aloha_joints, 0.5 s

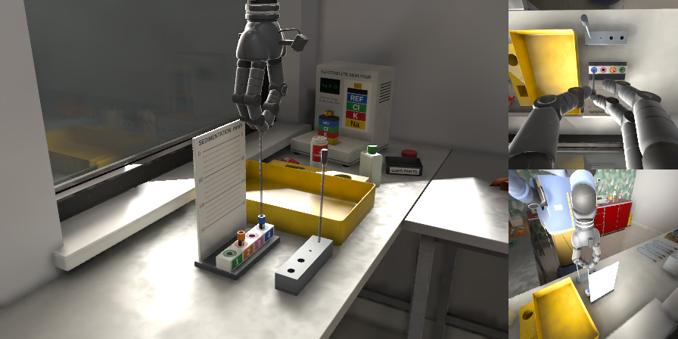R joints 125 21 -124 93 -69 31 70, 822 -104 272, 0 -1 -100, 4 100 -1, 9, tips 0 -14 177, 15 24 178, -15 11 177. Torso joints 617. Camera 357 650 500, 51 -79 -35, -84 -54 -1
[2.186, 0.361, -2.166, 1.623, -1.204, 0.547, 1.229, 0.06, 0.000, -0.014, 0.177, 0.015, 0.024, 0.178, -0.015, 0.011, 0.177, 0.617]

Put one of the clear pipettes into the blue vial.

[2.175, 0.363, -2.165, 1.629, -1.199, 0.534, 1.235, 0.00, 0.000, -0.008, 0.175, 0.015, 0.024, 0.179, -0.015, 0.003, 0.174, 0.617]
